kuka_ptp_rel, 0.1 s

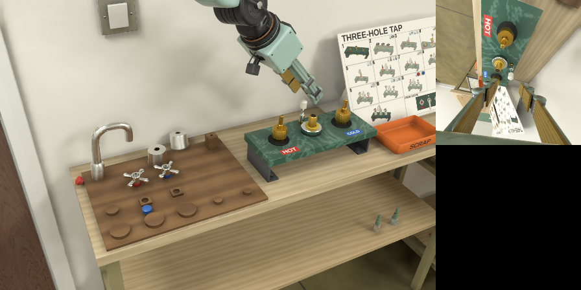R joints -13 63 63 -13 14 15, 1228 257 183, 64 9 -77, -16 99 -1, 65. Torso joints 212. Camera 588 -576 720, 35 74 -57, 91 -42 1

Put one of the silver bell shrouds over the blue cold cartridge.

PTP_REL {A1 0.31, A2 -0.82, A3 1.64, A4 7.33, A5 -0.09, A6 -9.44}
